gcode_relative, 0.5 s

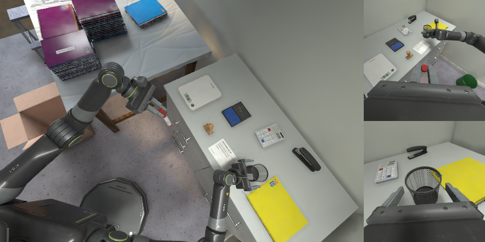R 490 -738 65, 34 -83 -45, -92 -38 0, 110. L 574 -250 305, -10 -77 -63, -99 13 0, 17. Camera 350 -348 887, 34 2 -94, 27 -96 7

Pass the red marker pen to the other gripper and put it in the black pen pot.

T1 G91 G1 X6.9 Y-16.6 Z-8.5
T2 G91 G1 X0.0 Y0.0 Z0.0 A0.0 B0.0 C0.0 S0.0
